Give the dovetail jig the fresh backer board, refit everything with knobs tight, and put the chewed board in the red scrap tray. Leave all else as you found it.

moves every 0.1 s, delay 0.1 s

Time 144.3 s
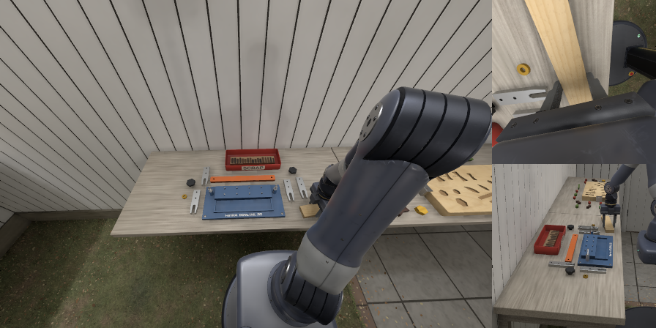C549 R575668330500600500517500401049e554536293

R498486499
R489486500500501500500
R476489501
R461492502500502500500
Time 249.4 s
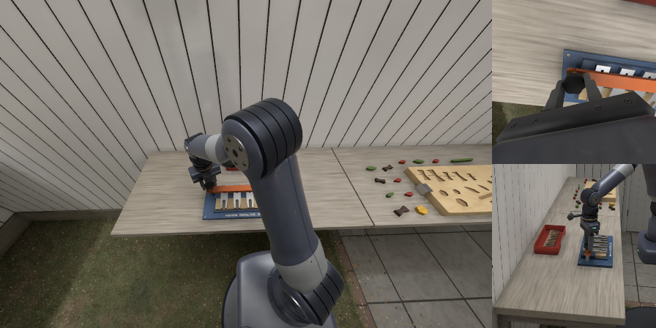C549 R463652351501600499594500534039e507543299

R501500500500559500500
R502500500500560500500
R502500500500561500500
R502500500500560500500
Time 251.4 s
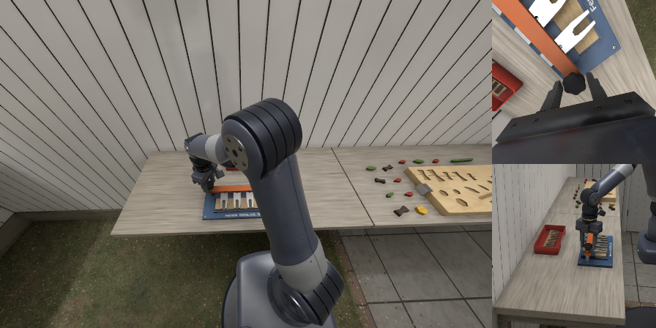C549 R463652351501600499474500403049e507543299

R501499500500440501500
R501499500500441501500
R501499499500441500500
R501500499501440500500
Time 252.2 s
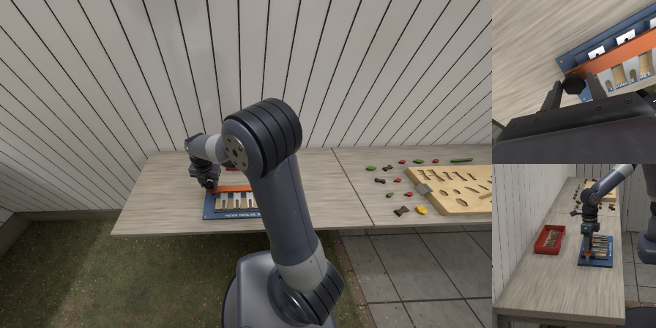C549 R463652351500600499600500494049e507543299

R501499499500440500500
R501499499500440500500
R501499500500441500500
R501500500500441500500
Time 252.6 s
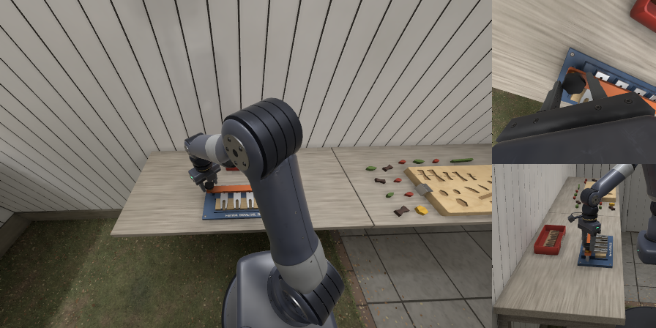C549 R463652351500600499567500574049e507543299

R501500499501440500500
R501499499501441500500
R501499499500440500500
R501499500500440500500
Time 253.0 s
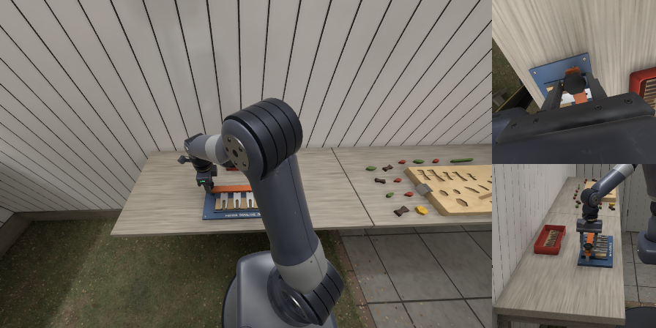C549 R463652351500600500484500599049e507543298

R501499500500440500500
R501499500500441500500
R501500499500441500500
R502500499500441500500
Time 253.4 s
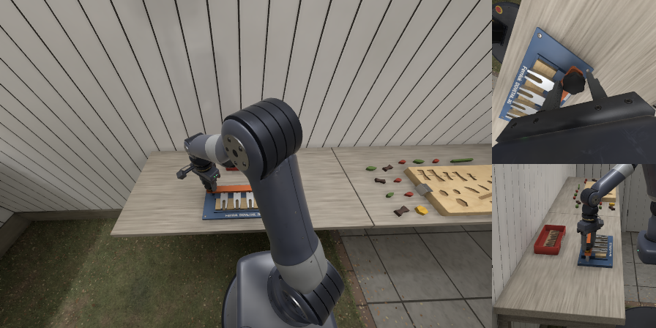C549 R463652351500600499413501549049e507543299

R502499500500441500500
R501499500500445500460
R501499499500464501460
R501499499500490501460
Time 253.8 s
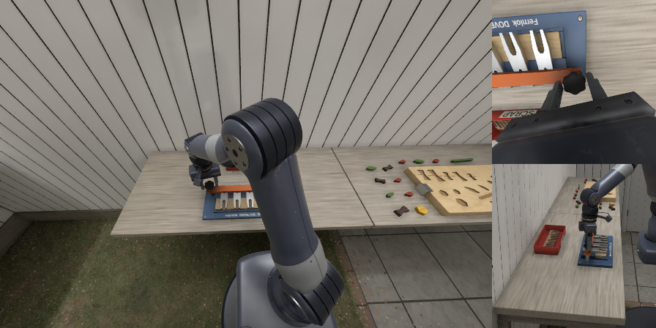C549 R463652351501600499406500466044e507543299

R502499499500521500490
R502499499500547500490
R501499499500559500490
R501499499500560500500
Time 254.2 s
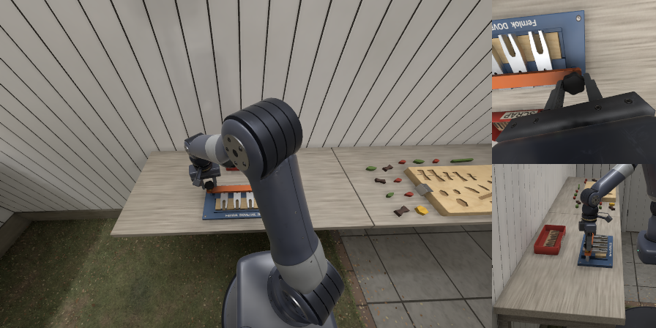C549 R463652351500600500401500488039e507543298

R501499499500560500500
R501499499500560500500
R501499499500560500500
R501499499500560500500
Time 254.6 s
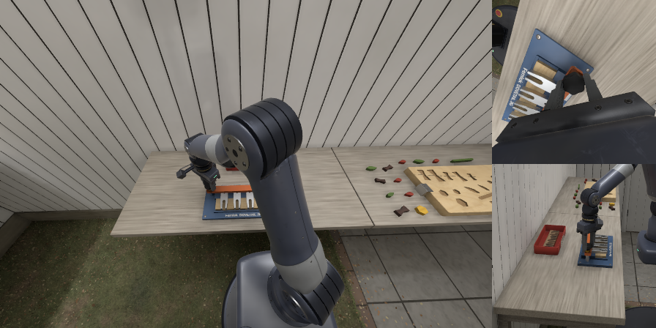C549 R463652351500600500428501570039e507543298

R501499499500560500500
R501499500500561500500
R501499500500560501500
R501499500500559501500
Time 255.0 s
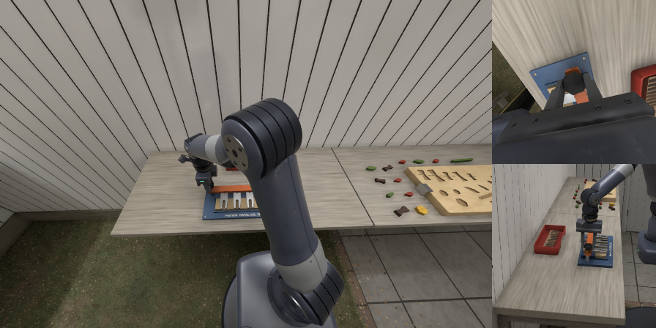C549 R463652351501600500511500599039e507543299

R501499500500560500500
R501499500500559500500
R501499500500560501500
R501499500500560500500
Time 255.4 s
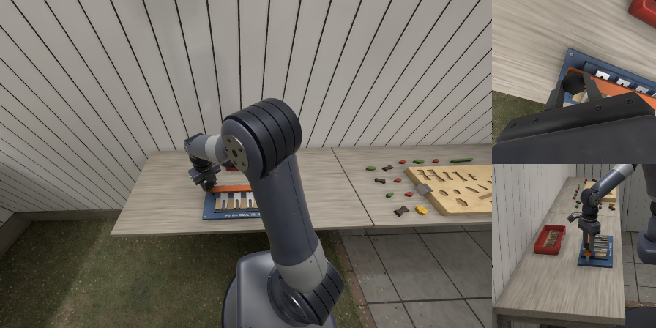C549 R463652351501600499584500554039e507543299

R501499500500559500500
R501499500500560501500
R501499500500560500500
R502499500500561500500
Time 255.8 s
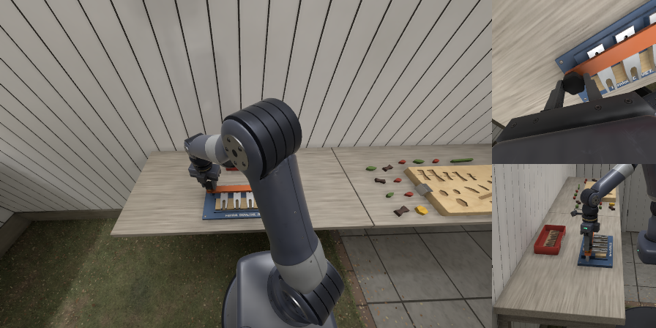C549 R463652351501600499595499469039e507543299

R502499500500560500500
R502499500500560500500
R502499500500559500500
R502499500500560500500
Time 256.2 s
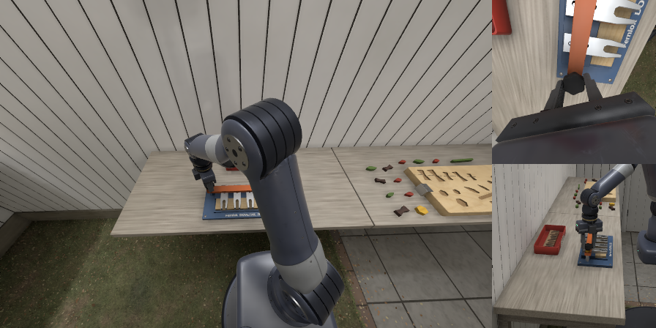C549 R463652351500600499534499406039e507543299

R502499500500559500500
R502499500500555500500
R502499499500535500500
hold
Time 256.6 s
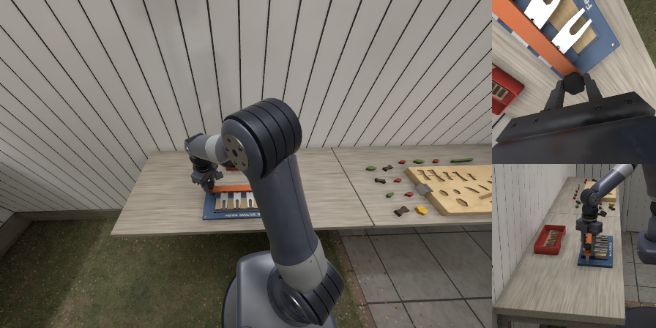C549 R463652351500600499449500414039e507543299

R502499499500502500500
hold
hold
R502499500500498500510
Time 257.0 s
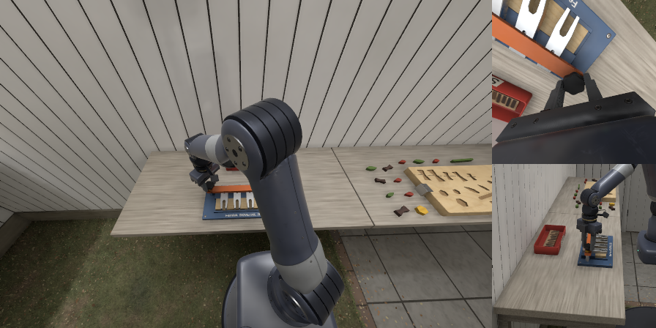C549 R463652351500600499440500420039e507543299

R502499500500493500500
R502499499500474500500
R501500499500453500500
R500500499500443500500
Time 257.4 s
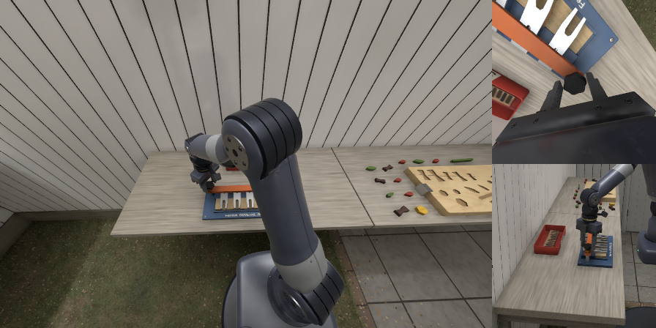C549 R463652351500600499455500411049e507543299

R500499499500440500500
R501499499500441500500
R501499500500441501500
R501500500500440501500
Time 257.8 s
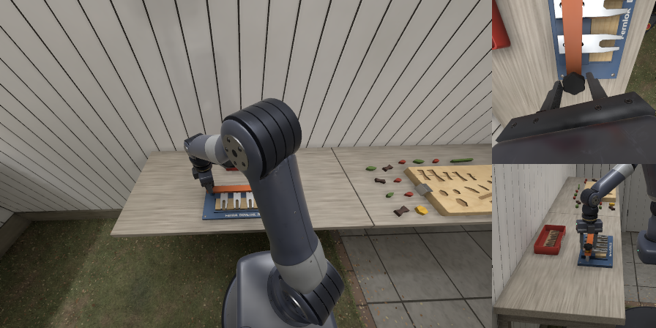C549 R463652351501600499539499408049e506543299

R502499500500440500500
R502499499500441500500
R501499499500441500500
R501500500501441500500
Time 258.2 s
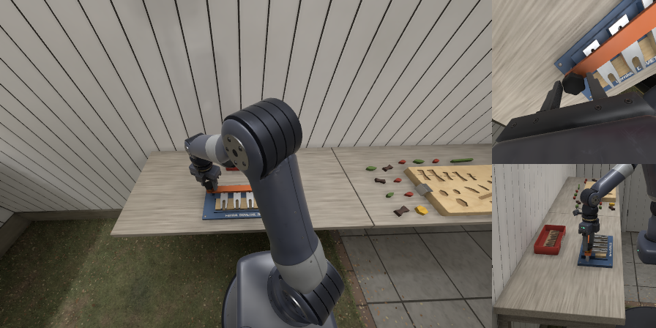C549 R463652351500600499596500473049e507543299

R501500500501440500500
R501499499500441500500
R501499499500441500500
R501499500500441500500
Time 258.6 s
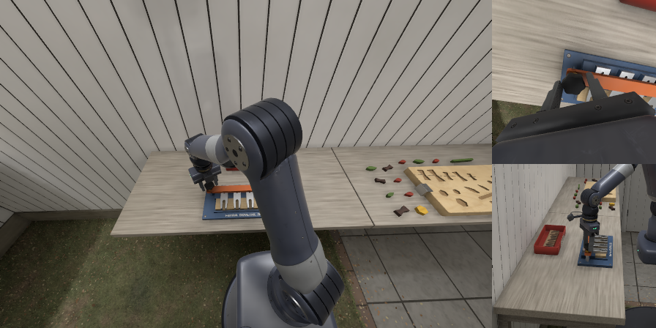C549 R463652351500600500582500558049e507543299

R501499500500441500500
R501499499500440500500
R501500499500441500500
R501499499500440500500
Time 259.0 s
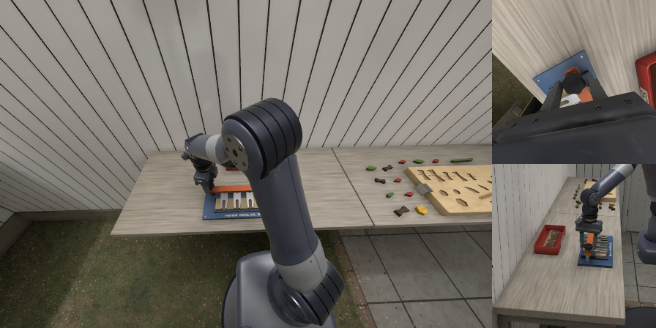C549 R463652351500600499507501600049e507543299

R501499500501441500500
R501499500501441500500
R501500499500440500500
R501500499500441500500
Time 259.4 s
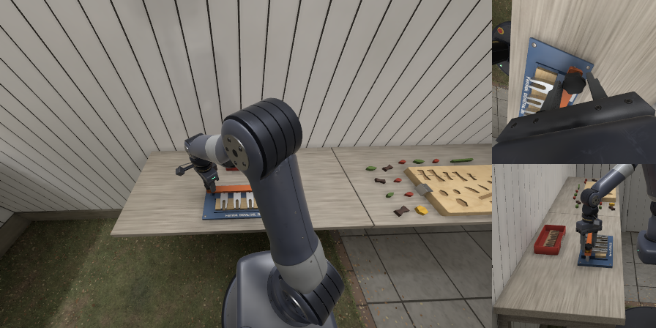C549 R463652351500600500426500568049e507543299

R501499500500441500500
R501499500500440500500
R501499500500445500460
R501499499500465500460
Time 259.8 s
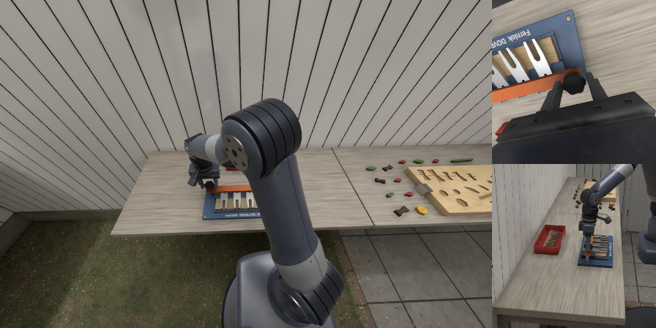C549 R463652351501600499401500485049e506543299

R501499499500490501460
R502499499500522501490
R502499499500547500490
R502499499500558500490
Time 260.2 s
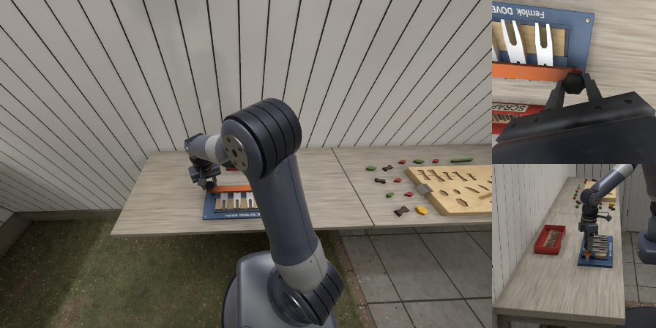C549 R463652351501600499405500468038e507543299

R501499499500560501500
R501499499500561500500
R501499499500560500500
R501499499500560500500
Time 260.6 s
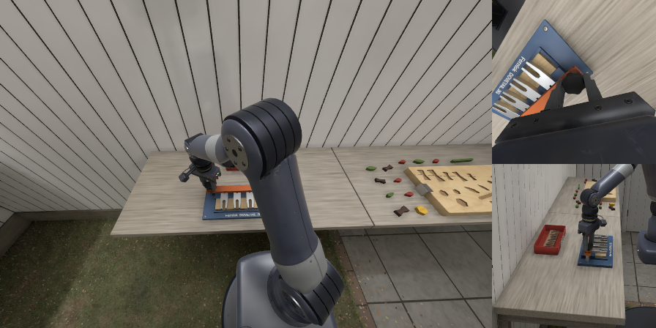C549 R463652351501600499415501552038e507543299

R501499499500560500500
R501499499500560500500
R501499499500561500500
R501499500500560500500
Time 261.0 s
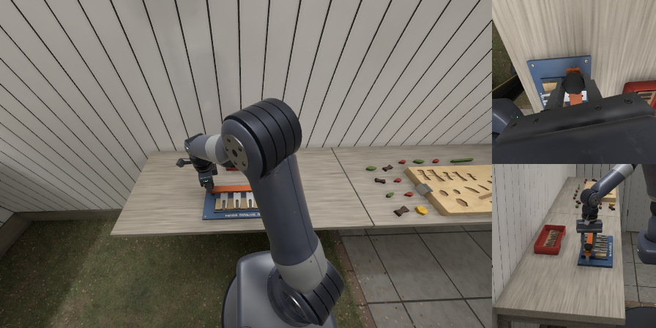C549 R463652351500600499488501599038e507543299

R501499500500560500500
R501499500500560500500
R501499500500560500500
R501499500500560500500
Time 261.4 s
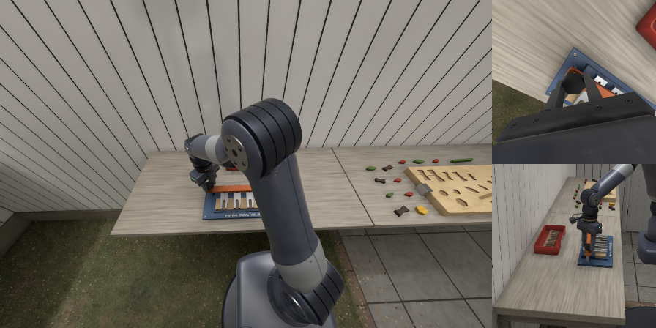C549 R463652351500600499570500571038e507543299

R501499500500559500500
R501499500500560500500
R501499500500559500500
R502499500500560500500
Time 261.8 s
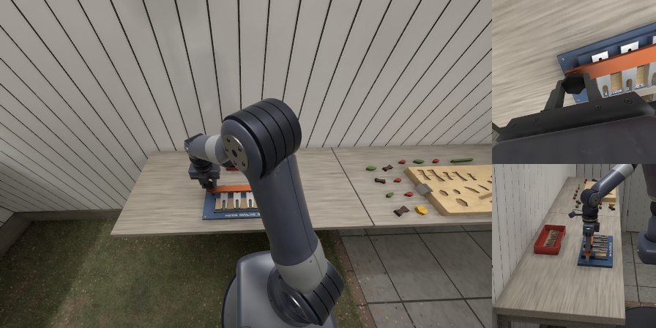C549 R463653351501600499599499490038e506543299

R502499500500559500500
R502499500500560500500
R502499500500561500500
R502499500500561500500
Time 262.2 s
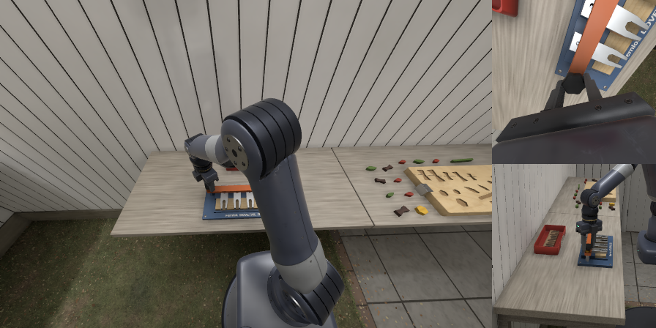C549 R463653351501600499555499416038e507543299

R502499500500559500500
R502499500500560500500
R502499500500557500500
R502499499500534500500
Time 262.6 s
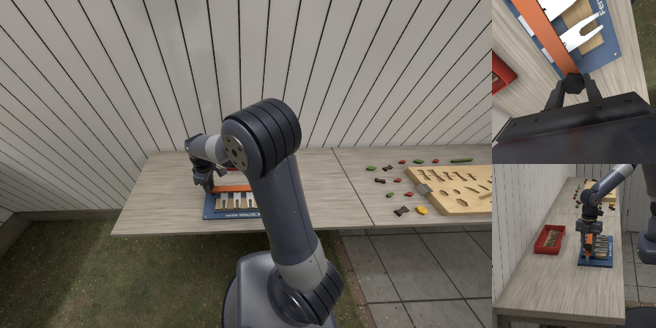C549 R463653351500600499467499405038e507543299

R502499499500512500500
hold
hold
R502499499500499500510
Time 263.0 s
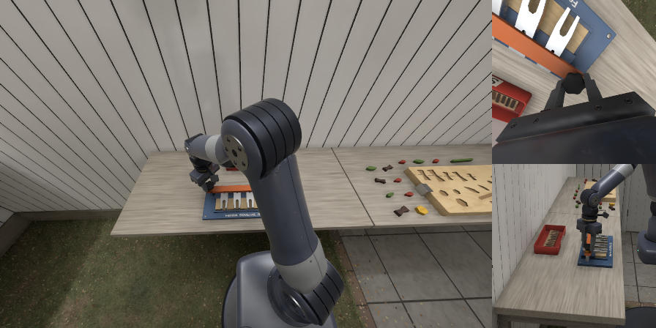C549 R463653351500600499440500420038e507543299

R502499499500494500500
R502499499500474500500
R501500500500452500500
R501500500500443500500
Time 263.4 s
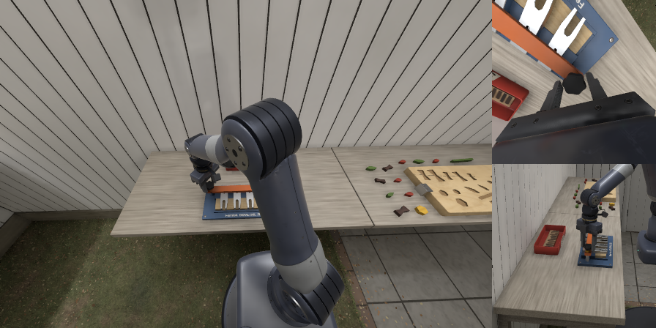C549 R463653351500600499455500411048e507543299

R501499499500440500500
R501499499500441501500
R501499499500441501500
R501500500500441500500
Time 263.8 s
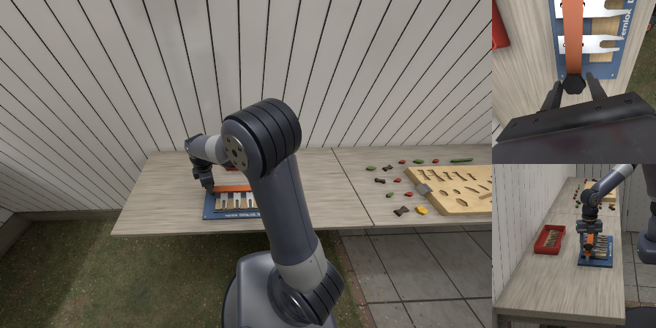C549 R463653351500600499540499408048e507543299

R501500500501441500500
R501499499500442500500
R501499499500441500500
R501499500500441500500
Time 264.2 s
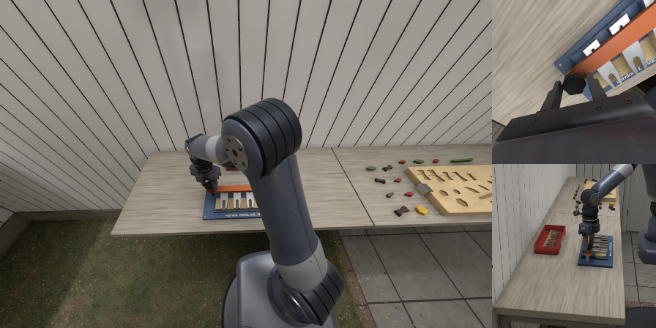C549 R463653351500600499596500473048e507543299

R501499500500441500500
R501499499500440500500
R501500499500441500500
R501499500500441500500
